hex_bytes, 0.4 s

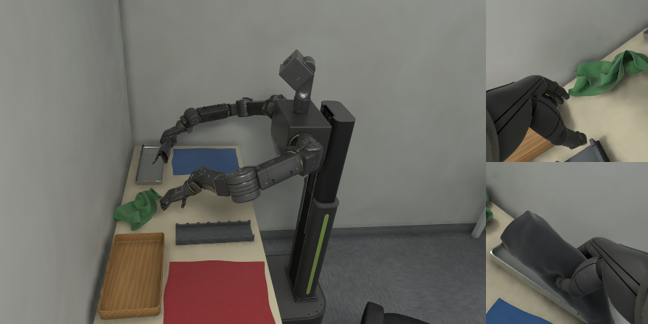R -312 937 1621, -14 98 -12, -98 -16 -14, 10, tips 14 30 103, 18 53 105, 3 52 105, -11 50 102, -24 49 92. L -212 950 1178, -15 98 13, 98 14 14, 60, tips 13 -3 104, 18 -76 106, 3 -76 105, -10 -76 102, -24 -77 91. Base. Camera 1069, 4 52 85, 100 -7 0

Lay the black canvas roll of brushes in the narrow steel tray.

7EB7BF83B92B80C821FFF8008008008008008008008008008008008008008008008ED83F80380E82E7FD40C800800800800800800800800800800800800800800800800800800
